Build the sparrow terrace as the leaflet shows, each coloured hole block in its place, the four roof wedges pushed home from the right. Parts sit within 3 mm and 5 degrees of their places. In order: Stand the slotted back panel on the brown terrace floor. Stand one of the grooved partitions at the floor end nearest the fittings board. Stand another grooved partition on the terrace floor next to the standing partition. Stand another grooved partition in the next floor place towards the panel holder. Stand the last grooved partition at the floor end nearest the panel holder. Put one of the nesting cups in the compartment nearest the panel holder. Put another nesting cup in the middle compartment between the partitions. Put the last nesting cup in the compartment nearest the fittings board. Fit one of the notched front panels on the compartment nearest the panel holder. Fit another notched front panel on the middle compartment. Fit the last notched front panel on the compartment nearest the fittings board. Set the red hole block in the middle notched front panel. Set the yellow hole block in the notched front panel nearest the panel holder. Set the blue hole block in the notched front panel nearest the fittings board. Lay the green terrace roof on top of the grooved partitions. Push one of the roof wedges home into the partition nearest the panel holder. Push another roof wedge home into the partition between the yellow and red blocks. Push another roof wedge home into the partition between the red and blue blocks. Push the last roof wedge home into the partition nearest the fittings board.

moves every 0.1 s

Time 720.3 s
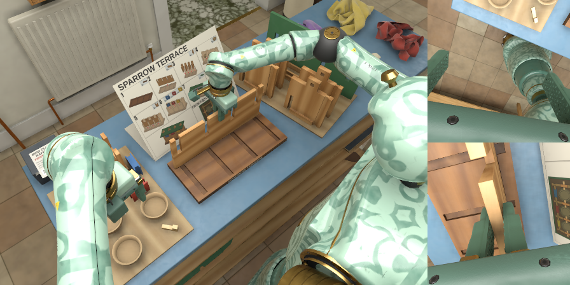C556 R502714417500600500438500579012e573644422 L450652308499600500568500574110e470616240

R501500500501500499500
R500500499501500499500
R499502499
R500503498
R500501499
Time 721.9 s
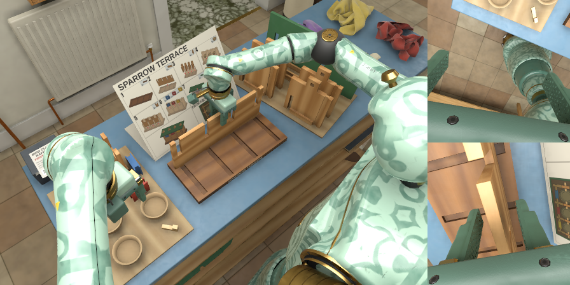C556 R501716417501600501438499579040e571645421 L450652308499600500568500574110e470616240

hold
hold
R501500500
hold
hold
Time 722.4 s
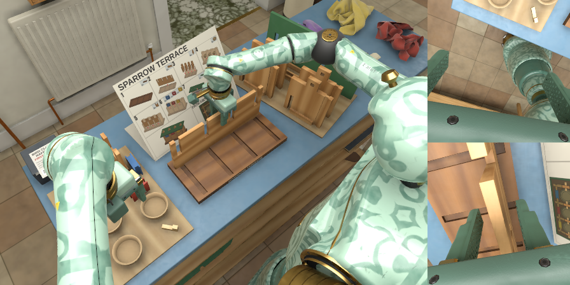C556 R502716417501600501438499579040e572645421 L450652308499600500568500574110e470616240

hold
hold
hold
hold
R501490500
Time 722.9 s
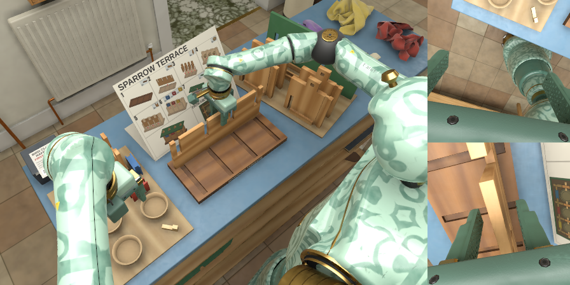C556 R502716417501600501438499579040e572645421 L450652308499600500568500574110e470616240

R501480500
R503469500500501500500
R509464502500504501504
R522468508500511502500
R536478514500518503500
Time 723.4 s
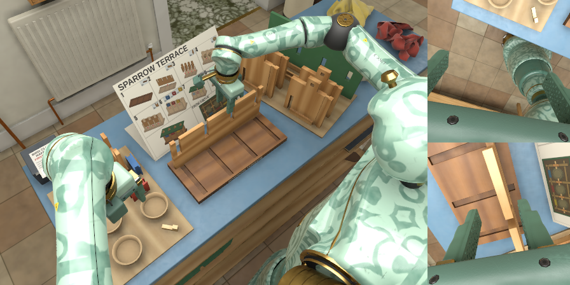C556 R508700419498600502448498585044e578636424 L450652308499600500568500574110e470616240

R545487517500523503500
R548492518500524503500
R548495518500524504500
R548496518499524504500
R548496518499525503500
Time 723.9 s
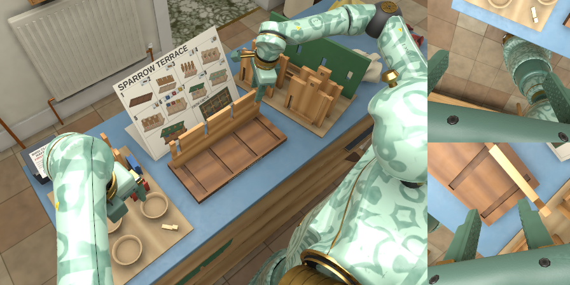C556 R533696428491600504490495599044e607635434 L450652308499600500568500574110e470616240

R548495518500525503500
R548495519500525503500
R549495519500524504500
R549496518500524504500
R548496518500524503500
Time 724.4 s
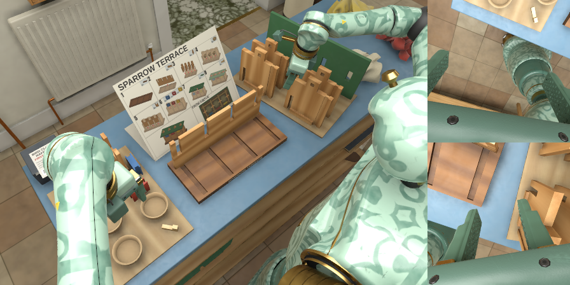C556 R559694438486599509535496594044e636638434 L450652308499600500568500574110e470616240

R546496518499523503500
R543496517499522503500
R537497514500519502500
R530498512500515502500
R519504508500510501500
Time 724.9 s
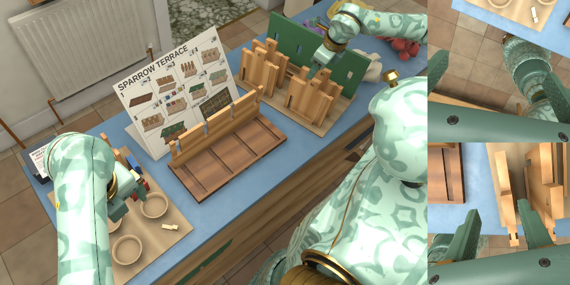C556 R579692445484598513565500576044e657643425 L450652308499600500568500574110e470616240

R510508504500505500500
R503507501
hold
hold
hold
R501508500
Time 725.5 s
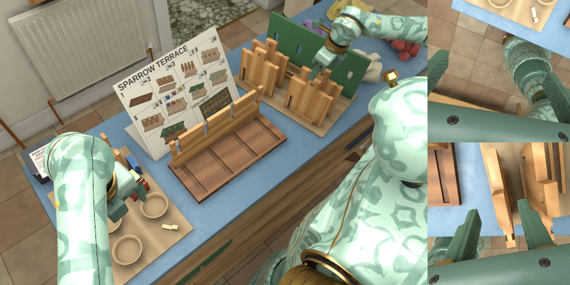C556 R580694446485598514566500575044e659644424 L450652308499600500568500574110e470616240

R500516500
R500523500
R500526500
R501526500
R501522500
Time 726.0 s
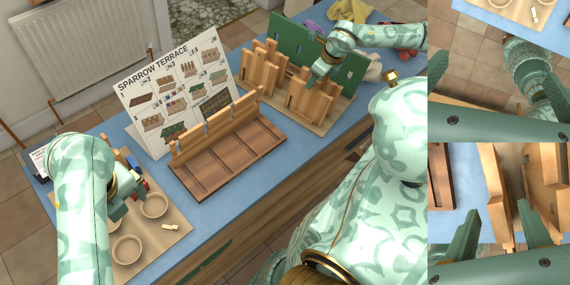C556 R581707446485598513566500575044e659646425 L450652308499600500568500574110e470616240

R500517499
R500512499
R500506500
hold
hold
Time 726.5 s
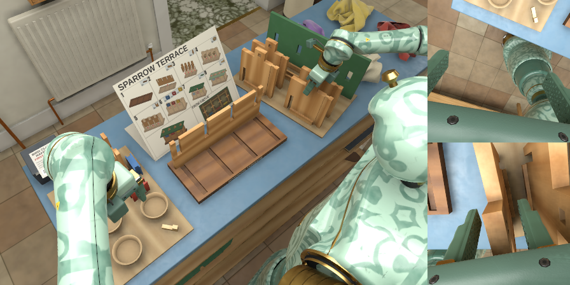C556 R581712446485598514566500575044e658647425 L450652308499600500568500574110e470616240

R501499500501500500460
R501499500501500500460
R500499500500500500465
hold
hold
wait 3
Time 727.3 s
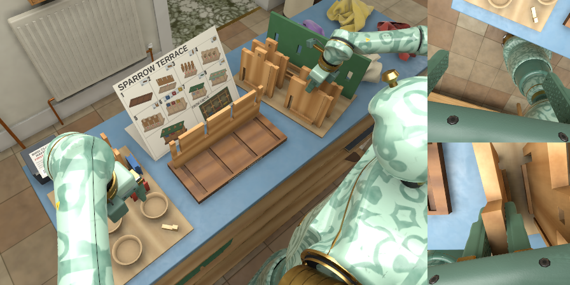C556 R581712446485598514566499575016e659647425 L450652308499600500568500574110e470616240

R500490499
R499479498
R493471491
R486467483500501500500
R478465476500502500500
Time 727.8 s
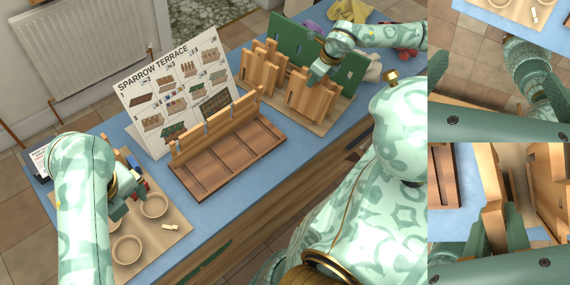C556 R578701442486598514567499574016e657645426 L450652308499600500568500574110e470616240

R473465471e474484512 Le500500500
R472466470500502500500
R473466470
R473466470500502500500
R472466469
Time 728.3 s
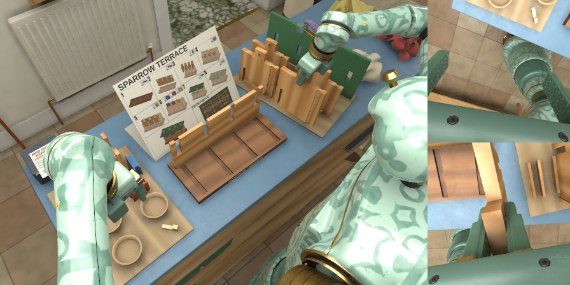C556 R562683427486598515570499572016e640635432 L450652308499600500568500574110e470616240

R472466469500502501500
R472466470500502501500
R471467470500502500500
R469469470500502500500
R465473471
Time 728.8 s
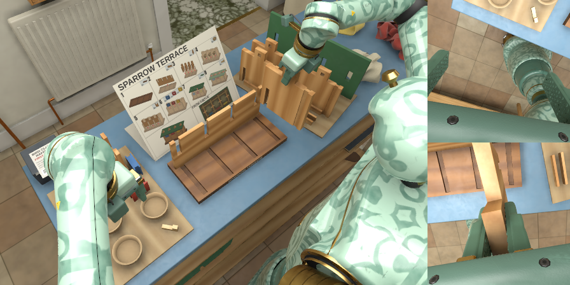C556 R546665411487598515573499569016e617623433 L450652308499600500568500574110e470616240

R462478472500502501500
R459484473500502501500
R456490474500502501500
R453497477500502501500
R452502479500502500500
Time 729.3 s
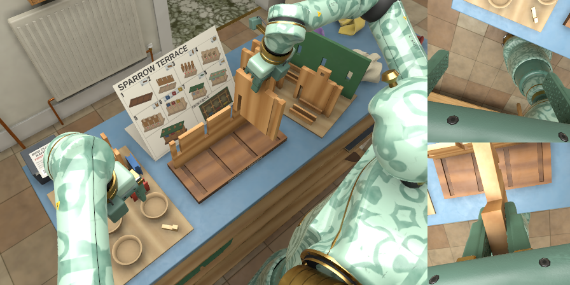C556 R523658397487598516575499566016e591615425 L450652308499600500568500574110e470616240

R452506481500502500500
R451509483501502501500
R451510484
R451510484500502501500
R453509484500502501500
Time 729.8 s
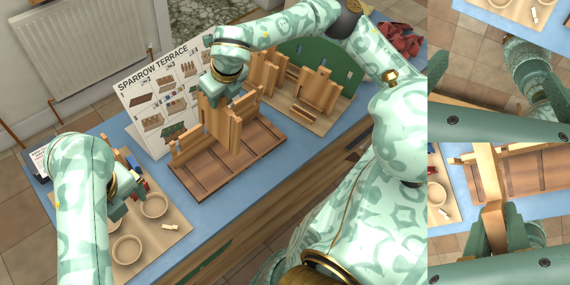C556 R496662388488598517578499563016e567617410 L450652308499600500568500574110e470616240

R456509485
R462508488500501501500
R469508491
R481510495501501501500
R491511499
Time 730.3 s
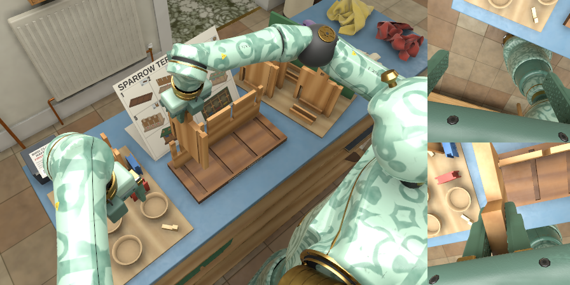C556 R477667381488598517579499561016e553621393 L450652308499600500568500574110e470616240

R497507501
hold
R501500501
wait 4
R501499501
hold
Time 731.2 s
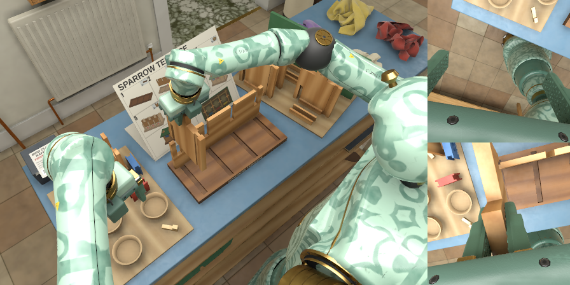C556 R477670382488598518579499561016e552623393 L450652308499600500568500574110e470616240

hold
hold
R501500500
R501502500
R501503500
R501503500
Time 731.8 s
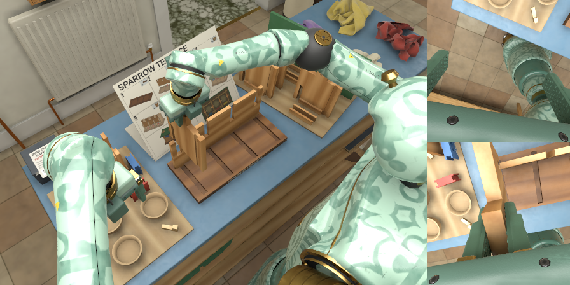C556 R477671382488598518579499561016e552624394 L450652308499600500568500574110e470616240

R500503500
R500503500
hold
hold
hold
R501507500
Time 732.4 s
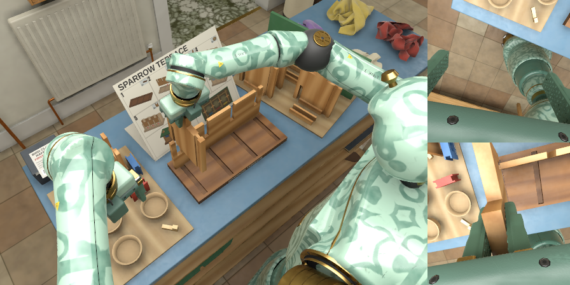C556 R477672382488598518579499561016e552624394 L450652308499600500568500574110e470616240

R501516500
R501524500
R501526499
R501525499
R501521499
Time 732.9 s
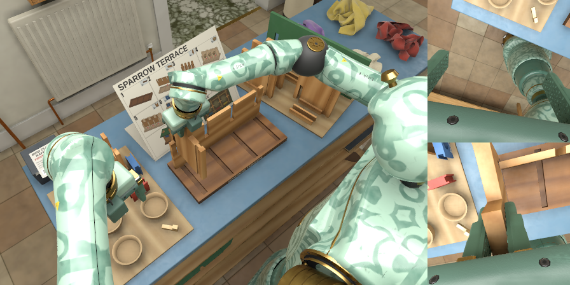C556 R477685382488598518579499561016e552631396 L450652308499600500568500574110e470616240

R501515500
R501510500
R501506500
R501504500
R501504500
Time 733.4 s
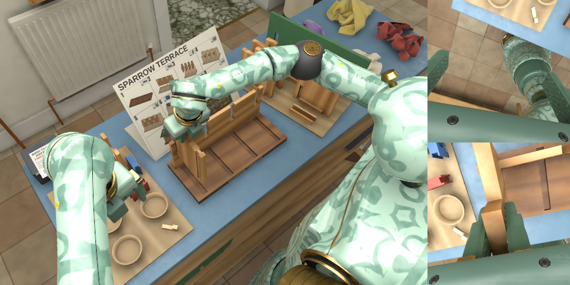C556 R477691382488598518579499561016e551635397 L450652308499600500568500574110e470616240

R501503499
R501502500
R500500500
hold
R501498500500501500500
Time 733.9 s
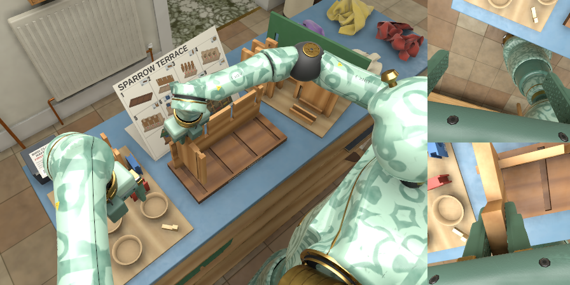C556 R477692382488598518579499561016e551636397 L450652308499600500568500574110e470616240

R501498500
R501500500
R501508500500500500500
R501517499
R501524499
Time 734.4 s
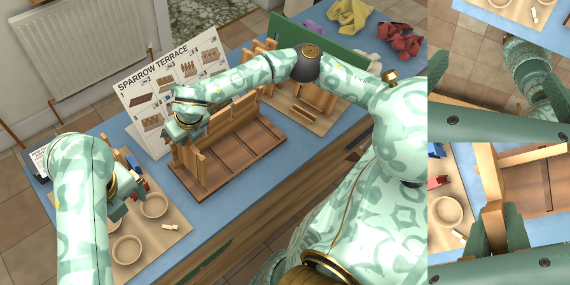C556 R477696382487598518579499561016e551638398 L450652308499600500568500574110e470616240

R501527500499500500500
R501523500
R501517500
R500510499
R500506499
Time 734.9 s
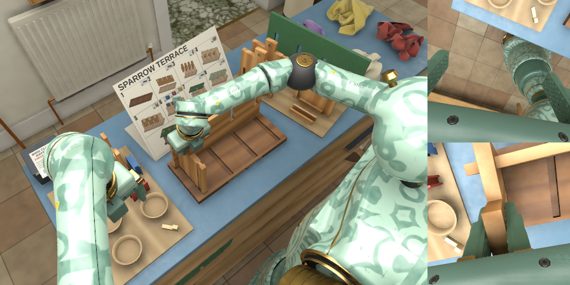C556 R477707382487598517579500561016e551645398 L450652308499600500568500574110e470616240

R501504500
R501504500
R501504500
R501504499
hold
